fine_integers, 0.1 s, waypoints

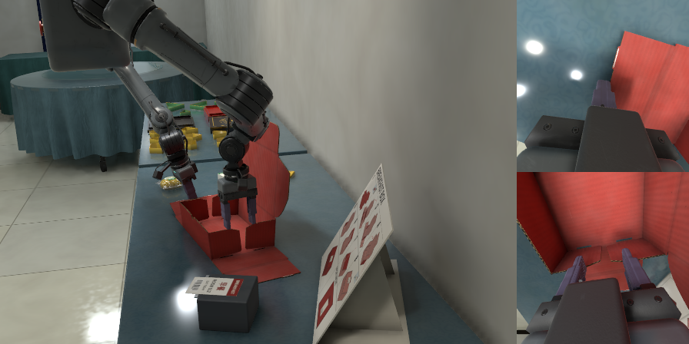R 334 -73 874, 1 0 -100, 100 9 1, 61. L 290 365 809, 27 9 -96, 16 -99 -5, 0. Base. Camera -50 -1519 1479, 28 91 -30, 95 -31 -4
33440,-7297,87382,21101,23111,103,6144,29003,36501,80875,-30351,-2393,-4226,0,0,0,0

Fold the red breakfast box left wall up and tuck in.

33628,-7572,86264,21276,23059,29,6381,29556,34816,84141,-31856,-1758,-1547,0,5,-6,2
